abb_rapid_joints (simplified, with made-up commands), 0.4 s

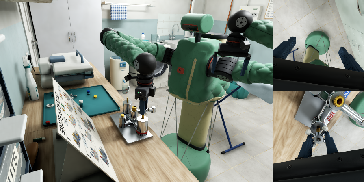R joints 110 11 -100 90 -71 84 -42, 746 164 998, 0 0 -100, -88 -47 0, 30. L joints 131 78 -90 136 -54 110 -85, 416 362 1157, -1 0 -100, 50 -86 0, 110. Torso joints 528. Base. Camera 1227 622 1384, -63 -66 -41, -73 68 2
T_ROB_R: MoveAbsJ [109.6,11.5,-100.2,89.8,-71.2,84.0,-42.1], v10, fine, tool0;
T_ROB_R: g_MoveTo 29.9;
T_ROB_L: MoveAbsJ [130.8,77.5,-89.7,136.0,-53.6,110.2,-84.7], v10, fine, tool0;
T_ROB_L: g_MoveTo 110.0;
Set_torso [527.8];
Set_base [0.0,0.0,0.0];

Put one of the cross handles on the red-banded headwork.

T_ROB_R: MoveAbsJ [109.4,11.6,-100.3,89.8,-71.4,83.9,-42.2], v10, fine, tool0;
T_ROB_R: g_MoveTo 20.2;
